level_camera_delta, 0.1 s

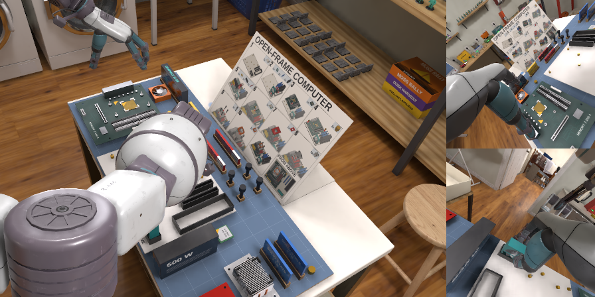R -116 837 523, 0 100 0, -86 0 -52, 36, tips 21 30 153, 30 86 154, 6 86 154. L -247 748 973, 1 100 0, -99 1 -11, 119, tips 22 14 152, 30 -130 154, 6 -130 154. Camera 926, 6 75 66, 100 -8 0

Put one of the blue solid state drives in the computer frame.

R500493500500500500496t500503500i500497500m500497500 L500500500
